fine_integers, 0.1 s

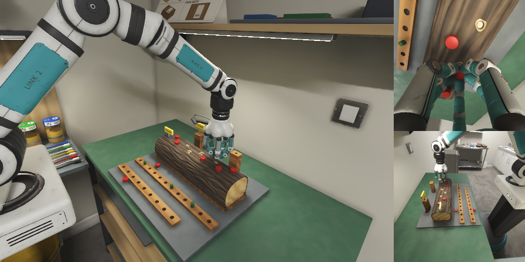R 642 -111 152, 0 0 -100, 87 -50 0, 16, tips 0 -15 146, 15 -5 146, 10 13 146, -9 13 146, -15 -5 146. Base. Camera 132 -538 561, 62 66 -43, 74 -67 4
64174,-11080,15192,27159,15764,24,1581,0,-1520,14565,1497,-469,14610,959,1325,14564,-931,1321,14572,-1471,-460,14555,0,0,0

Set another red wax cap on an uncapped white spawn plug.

64148,-11108,14459,27157,15761,30,85,0,-868,14211,555,-146,14119,429,622,14121,-415,539,14094,-637,-215,14123,2,-5,0
